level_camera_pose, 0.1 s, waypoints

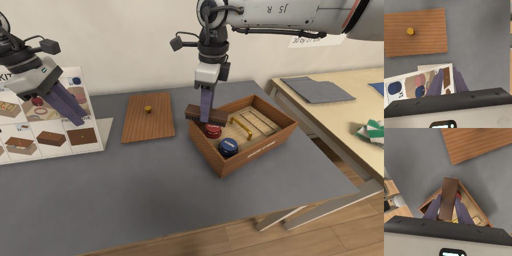R 46 304 360, -1 100 0, 30 0 95, 43. L -356 315 350, 17 98 4, 24 0 -97, 30. Base. Head 0 46. Camera 474, 0 72 69, 100 0 0
R511576340499600500530500595043 L411579338517598504524500403030 B500500500 E500500

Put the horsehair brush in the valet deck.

R537575349500600500560500580033 L411579338517598504525500403030 E499499
